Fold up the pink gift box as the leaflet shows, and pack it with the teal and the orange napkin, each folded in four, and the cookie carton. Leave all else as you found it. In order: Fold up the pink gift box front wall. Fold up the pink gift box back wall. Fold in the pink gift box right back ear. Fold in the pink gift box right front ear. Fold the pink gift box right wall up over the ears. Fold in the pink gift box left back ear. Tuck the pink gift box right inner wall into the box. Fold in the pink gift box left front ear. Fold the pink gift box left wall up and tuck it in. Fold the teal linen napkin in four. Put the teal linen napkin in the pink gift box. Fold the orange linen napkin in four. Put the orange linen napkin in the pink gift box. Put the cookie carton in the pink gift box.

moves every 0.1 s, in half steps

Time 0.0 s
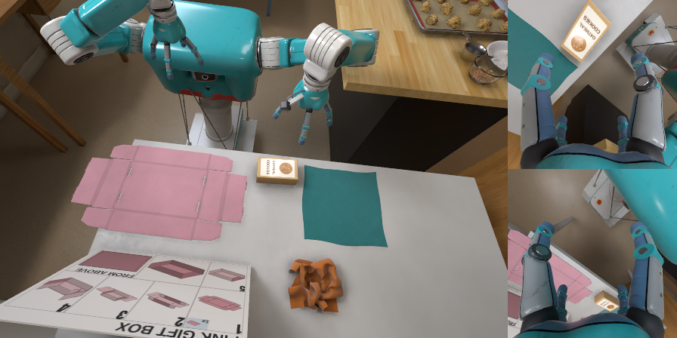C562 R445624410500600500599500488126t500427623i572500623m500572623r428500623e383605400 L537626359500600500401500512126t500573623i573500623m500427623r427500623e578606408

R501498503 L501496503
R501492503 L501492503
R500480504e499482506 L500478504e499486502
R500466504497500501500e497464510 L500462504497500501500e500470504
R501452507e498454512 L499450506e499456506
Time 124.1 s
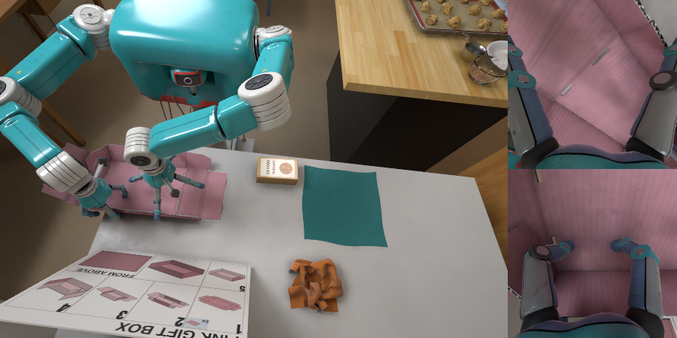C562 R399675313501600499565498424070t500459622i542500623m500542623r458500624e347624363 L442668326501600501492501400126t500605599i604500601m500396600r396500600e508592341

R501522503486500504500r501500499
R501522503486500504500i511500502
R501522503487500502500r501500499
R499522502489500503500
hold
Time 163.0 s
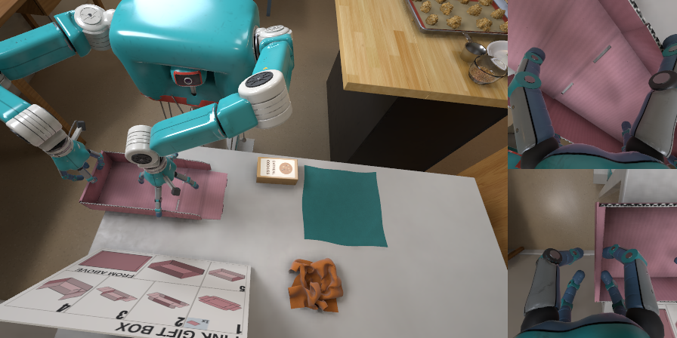C562 R385662333500600498565499424040t500474623i527500623m500527623r474500623e328615377 L442668327501600501492501400126t500598606i581500617m500403608r418500617e509590341

R497504501
R497504501
R497504501 Lm500506505
R497504501
R497504501m500498500
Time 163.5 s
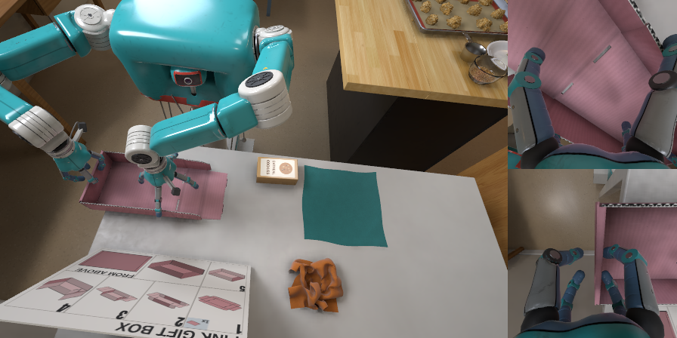C562 R385663333500600498565499424040t500474623i527500623m500527623r474500623e328615377 L442668327501600501492501400126t500598606i581500617m500403608r418500617e509590341

Ri498500500
hold
hold
R497496501m500497500
R497492501
R498488499
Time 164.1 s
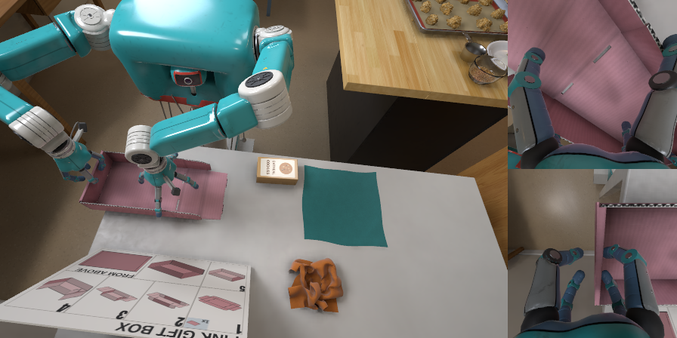C562 R385663333500600499565499424040t500474623i527500624m500527624r474500623e328615377 L442668327501600501492501400126t500598606i581500617m500403608r418500617e509590341

R500486500i497500499
R500484500
R497482501m500497499
R496482500
R495484502m500497498
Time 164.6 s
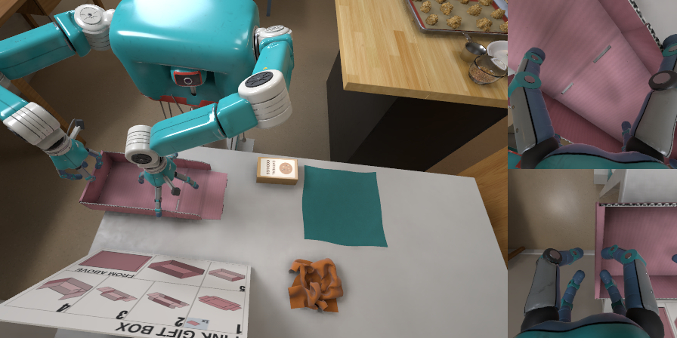C562 R385660333500600498565499424039t500474623i526500623m500526624r474500623e328614377 L442668327501600501492501400126t500598606i581500617m500403608r418500617e509590341

R495488502
R493492501
R495496502m500499500
Ri499500500m500502501
R497498501
Ri498500499
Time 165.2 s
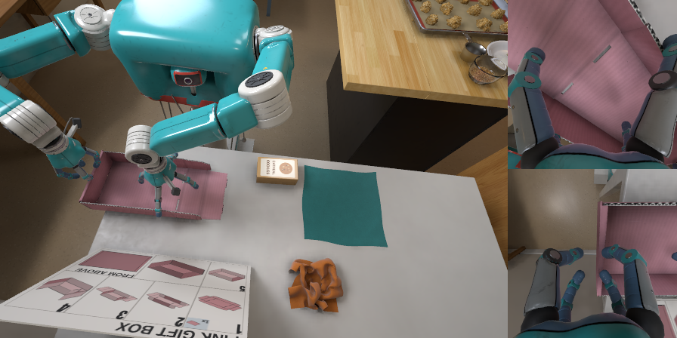C562 R384659333500600498564499423038t500474623i527500624m500525623r474500623e327613377 L442668327501600501492501400126t500598606i581500617m500403608r418500617e509590341

hold
R499500502i497500499
R499502502
R499504502i496500499
R499506502
R497506501i496500499
R497508501
R497510501i495500499
R496510503m500501501
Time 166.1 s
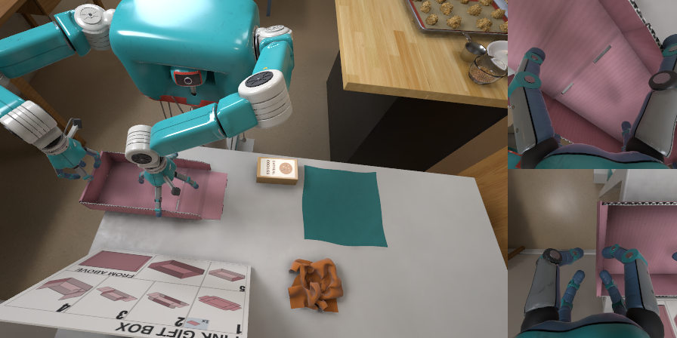C562 R384659333500600498564498424038t500474623i527500623m500525622r474500623e327613377 L442668327501600501492501400126t500598606i581500617m500403608r418500617e509590341

R496512503
R496514503m500502501 Lt500497503m500506504
R496516503
R497498501502500501500i494500499 L498498499500500500500
hold
hold
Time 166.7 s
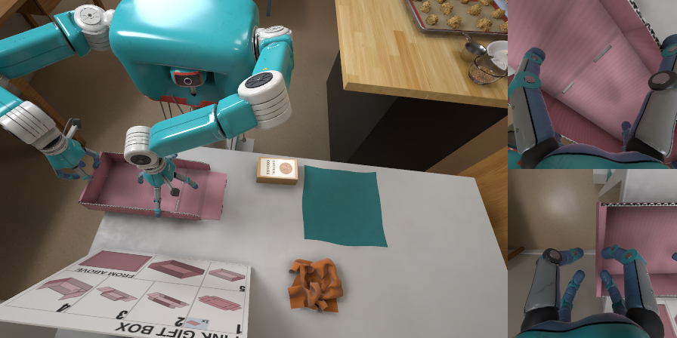C562 R383659333501600498564498423039t500474623i526500623m500526623r474500623e327613378 L441667327500600502492502400126t500598606i581500617m500404609r418500617e509591341

R501500503m500502501
Rm500501501 L502502501
Rm500499500
R497498501501498503500 Lt500496503m500503502
R496496498504498502500i497500500 L502504501
